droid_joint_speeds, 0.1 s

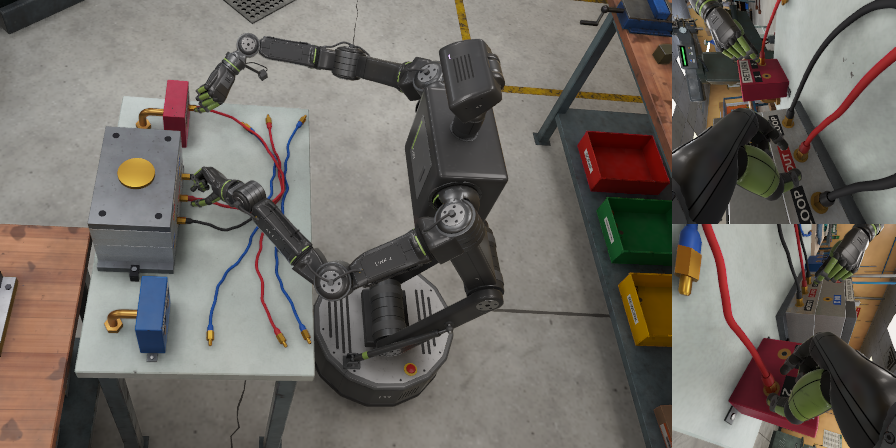R joints 50 42 -32 55 99 -58 -123, 668 -357 81, 74 0 -67, 1 100 1, 18, tips 17 24 124, 15 69 125, 7 45 67, -10 41 59, -22 40 54. L joints 56 14 -57 74 45 -43 -54, 658 -22 90, 74 4 -67, -6 100 0, 17, tips 18 -25 124, 16 -70 125, 6 -44 67, -10 -42 59, -21 -40 54. Torso joints 462. Base. Camera 551 1049 1620, -15 -54 -83, -99 5 14

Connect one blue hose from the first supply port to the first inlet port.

[-0.33, 0.41, 0.02, 0.90, -0.16, 0.33, 0.75, 0.82, 0.000, 0.000, 0.000, 0.000, 0.000, 0.000, -0.005, -0.010, 0.024, -0.003, 0.008, 0.014, 0.001, 0.005, 0.013, -0.23, 0.16, 0.21, 0.48, -0.81, -0.43, 0.89, 0.81, 0.000, 0.000, 0.000, 0.000, 0.000, 0.000, 0.000, 0.004, 0.021, 0.000, 0.000, 0.000, 0.002, 0.004, 0.018, 0.003, 0.000, 0.000, 0.00]
